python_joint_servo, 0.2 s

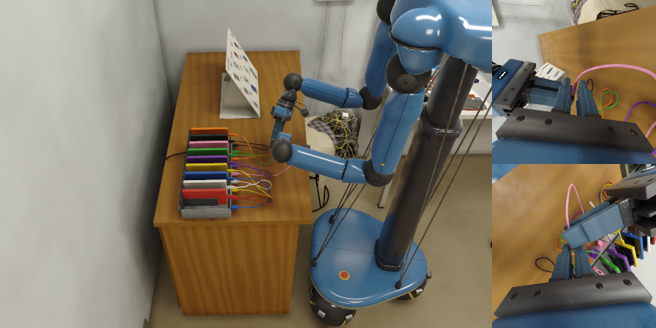R joints -11 -4 115 25 -91 34, 444 -48 883, 21 47 -85, 25 82 52, 11. L joints -10 -5 101 58 -80 1, 417 -30 879, 9 -86 -50, 15 51 -85, 15. Torso joints 696. Base. Camera 322 1218 1915, 14 -72 -68, -98 -18 -1
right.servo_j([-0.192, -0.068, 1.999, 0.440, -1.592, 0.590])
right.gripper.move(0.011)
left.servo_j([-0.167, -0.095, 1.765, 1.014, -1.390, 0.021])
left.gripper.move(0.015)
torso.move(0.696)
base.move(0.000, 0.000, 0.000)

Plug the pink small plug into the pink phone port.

right.gripper.move(0.000)
left.servo_j([-0.166, -0.095, 1.765, 1.014, -1.391, 0.021])
left.gripper.move(0.000)
